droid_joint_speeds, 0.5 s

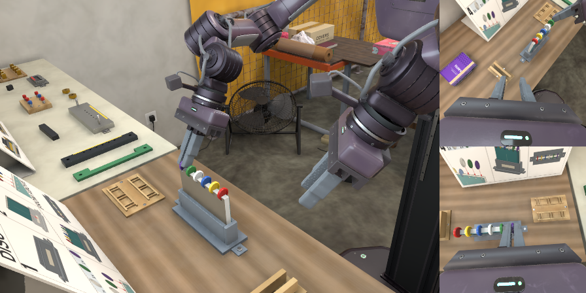R joints 39 33 -37 92 -68 -54 -82, 610 -166 989, 52 6 -85, 11 -99 0, 4. L joints 70 53 -72 107 -62 -12 -92, 547 123 1058, 36 -39 -84, -74 -68 0, 30. Torso joints 837. Base. Camera 870 437 1402, -43 -75 -51, -84 53 -7

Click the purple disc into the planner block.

[0.00, 0.00, -0.01, -0.01, 0.03, 0.00, -0.02, 1.00, 0.00, 0.00, 0.00, 0.00, 0.00, 0.00, 0.00, 0.73, 0.000, 0.000, 0.000, 0.000]
